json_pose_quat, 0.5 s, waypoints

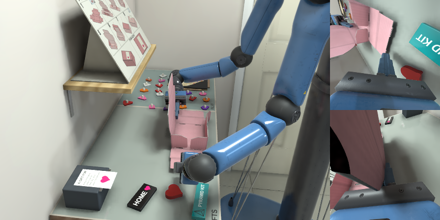R 467 -96 51, 1 89 -46, 100 -4 -7, 6. L 432 275 52, 23 -75 -62, 2 64 -77, 0. Base. Camera 443 1093 704, 5 -88 -47, -100 -6 1
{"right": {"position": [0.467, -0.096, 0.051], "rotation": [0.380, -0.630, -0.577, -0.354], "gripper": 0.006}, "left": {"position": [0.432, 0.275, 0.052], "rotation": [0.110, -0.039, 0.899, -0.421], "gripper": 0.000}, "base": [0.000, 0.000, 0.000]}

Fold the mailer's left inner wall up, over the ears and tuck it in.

{"right": {"position": [0.470, -0.102, 0.069], "rotation": [0.425, -0.611, -0.550, -0.378], "gripper": 0.000}, "left": {"position": [0.432, 0.247, 0.038], "rotation": [0.109, -0.036, 0.900, -0.422]}}
